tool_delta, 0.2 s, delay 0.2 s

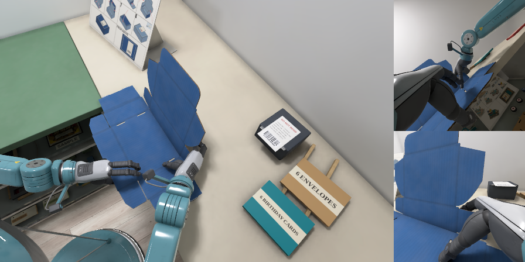R -34 623 284, -35 69 64, 80 -14 58, 96, tips 15 -15 122, 21 106 124, 4 106 125. L -193 626 207, 63 77 12, -75 64 -15, 74, tips 15 0 123, 21 -88 125, 4 -88 125. Base. Camera 644, 2 86 51, 100 -2 0

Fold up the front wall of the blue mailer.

R504498496499499498500t489500498i500499500m500500500 L504488510500500500492t500491501i500500500m500500500
